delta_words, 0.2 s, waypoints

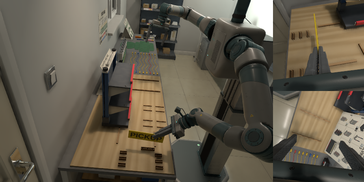R 177 428 1452, -20 98 -4, -96 -21 -20, 128. L 157 734 724, -74 67 10, 10 -4 99, 3. Base. Camera 861, 4 53 85, 100 -7 0

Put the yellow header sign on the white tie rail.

R right 0 tipaway 0 L left 40 up 65 away 6 tipaway 5 cw 6 tipleft 6 close 3 B500500500
